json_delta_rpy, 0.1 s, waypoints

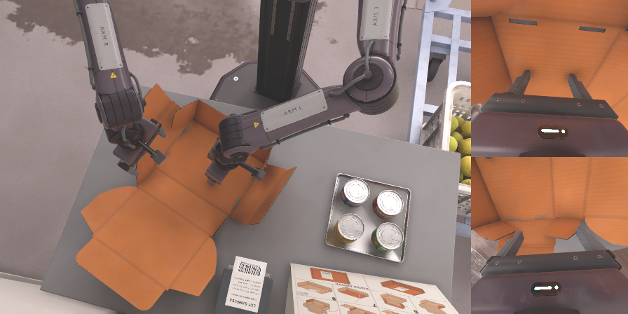R 565 -126 98, -11 2 -99, 98 -15 -11, 110. L 503 48 16, -3 -21 -98, 99 -15 0, 79. Base. Camera 833 269 1119, -32 -17 -93, -42 91 -2

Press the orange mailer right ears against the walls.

{"right": {"position": {"x": -30.6, "y": 4.3, "z": 8.0}, "rotation": {"roll": 0.2, "pitch": 1.4, "yaw": 1.1}}, "left": {"position": {"x": -1.3, "y": 1.0, "z": -11.6}, "rotation": {"roll": 0.1, "pitch": 0.3, "yaw": -0.4}, "grip": 0.71}, "base": {"forward": -0.2, "left": -0.1, "turn_left": 0.0}}
